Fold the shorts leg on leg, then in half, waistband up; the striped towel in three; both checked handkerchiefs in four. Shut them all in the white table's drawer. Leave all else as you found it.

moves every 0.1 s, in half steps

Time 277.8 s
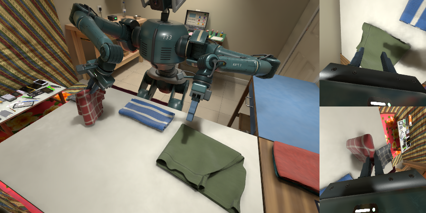C538 R437592388445582516430444545011e425532439 L540596355477581447532558574050e624560406

R486476539e494454527
R489484531501502504500e499460523
R493490522e499474515
R494494515
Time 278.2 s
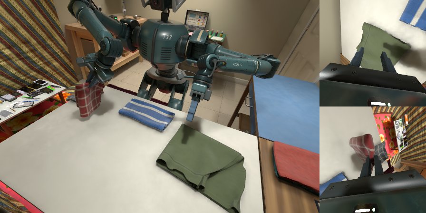C538 R435588395443580517433442546011e424524444 L540596355477581447532558574050e624560406

R498496507502502499500
hold
hold
hold
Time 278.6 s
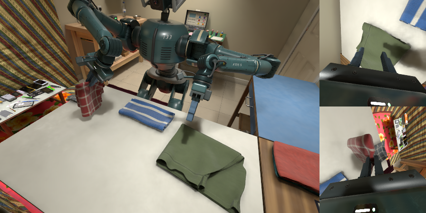C538 R435587396443580518433442546011e423524444 L540596355477581447532558574050e624560406

hold
hold
hold
hold
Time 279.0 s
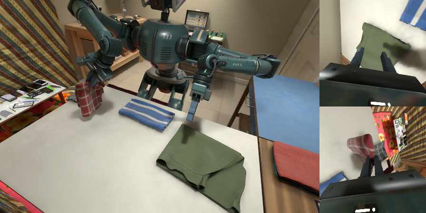C538 R435587396443580518433442546011e423524444 L540596355477581447532558574050e624560406

hold
hold
hold
hold
hold
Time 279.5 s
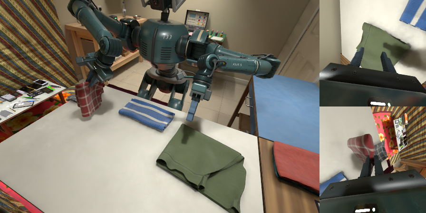C538 R435587396443580518433442546011e423524444 L540596355477581447532558574050e625560406

B495499500
B485496500
B473493500
R499498504498500501500 B461490501
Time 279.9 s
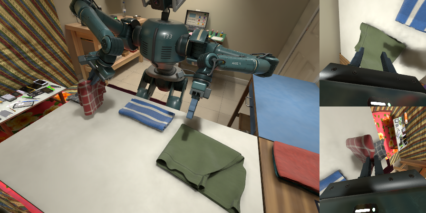C538 R436587401443580518433442546011e424524449 L540596360477581447532558575050e625560411

B452487501
B445485501
B439483500
R500500500 B435483500
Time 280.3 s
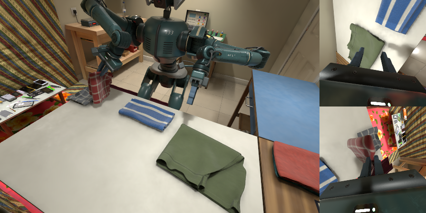C538 R439587420443580518433442546011e428523472 L544596379477581447532558575050e629560434

B434482500
B434482501
B436482501
B440484501
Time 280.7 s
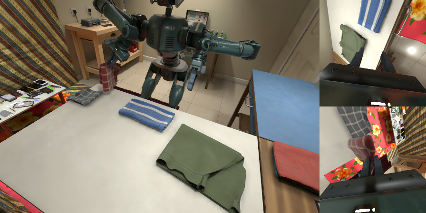C538 R443587452443580518433442546011e432524500 L549596411477581446532558575050e633560462

B446486500
B455488500
B464490500
B474493500
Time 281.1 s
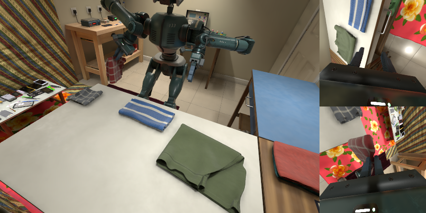C538 R447587472443580517433442546011e435524520 L552596432477581446532559574050e636560483

B485496500
hold
hold
hold
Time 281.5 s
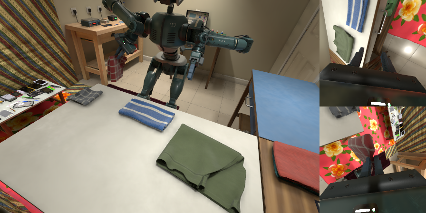C538 R447587476443580517433442546011e435524524 L552596436477581446532558575050e637560487

hold
hold
hold
hold
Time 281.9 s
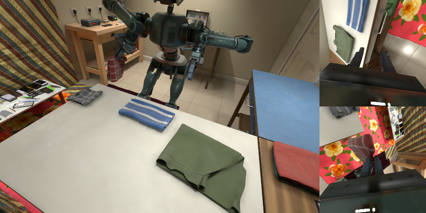C538 R447587476443580518433442546011e435524524 L552596435477581446532558575050e637560486

hold
hold
hold
hold
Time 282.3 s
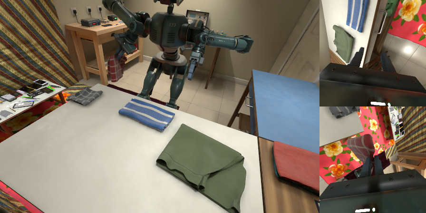C538 R447587476443580518433442546011e435524524 L552596435477581446532558575050e637560487

hold
hold
hold
hold
L498504501498500501500
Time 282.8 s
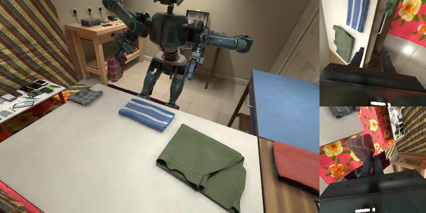C538 R447587476443580518433442546011e435524524 L552596435477581446532558575050e637560487

L496510501496500501500
L492520501494500502500
L487526500491500503500
L481538500487500504500
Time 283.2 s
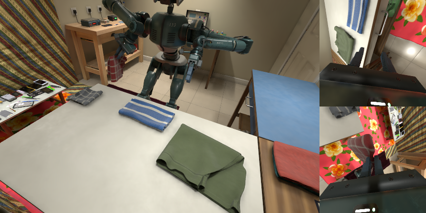C538 R447587476443580518433442546011e435524524 L550601436475578442531563571050e637561486

L479546501484500508497
L477552499482500508500
L475554500482500508500
L474556498481500506500
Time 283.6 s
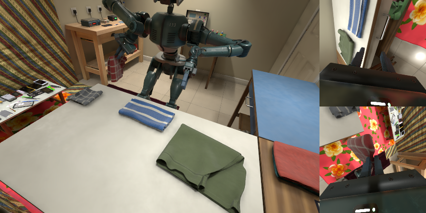C538 R447587476443580518433442546011e435524524 L546610436471569434527572564047e635565485

L474556498481500506500
L475556496482500508500
L475556496480500509497
L477556493479500507500
